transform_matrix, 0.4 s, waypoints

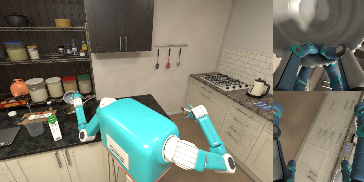R 461 -118 293, 69 38 -61, 70 -55 45, 126, tips 0 -73 123, 72 0 123, 0 72 123, -72 0 123. L -9 843 243, 30 95 -3, -88 29 38, 2, tips 0 6 122, 7 0 122, 0 -9 123, -8 0 123. Base. Camera -410 -445 886, 61 66 -44, 74 -68 1
right matrix: 0.166 0.701 0.693 0.461 0.743 -0.551 0.379 -0.118 0.648 0.452 -0.613 0.293; gripper: 0.126; thumb: 0.000 -0.073 0.123; index: 0.072 0.000 0.123; middle: 0.000 0.072 0.123; ring: -0.072 0.000 0.123
left matrix: -0.368 -0.879 0.305 -0.009 0.091 0.292 0.952 0.843 -0.926 0.378 -0.027 0.243; gripper: 0.002; thumb: 0.000 0.006 0.122; index: 0.007 0.000 0.122; middle: 0.000 -0.009 0.123; ring: -0.008 0.000 0.123
base: 0.000 0.000 0.000

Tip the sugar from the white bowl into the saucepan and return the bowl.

right matrix: 0.167 0.702 0.693 0.461 0.743 -0.551 0.379 -0.119 0.648 0.452 -0.613 0.293
left matrix: -0.559 -0.768 0.312 0.010 -0.148 0.463 0.874 0.865 -0.816 0.443 -0.373 0.244; gripper: 0.000; thumb: -0.001 -0.018 0.103; index: -0.026 -0.002 0.093; middle: -0.002 0.030 0.081; ring: 0.029 -0.002 0.087
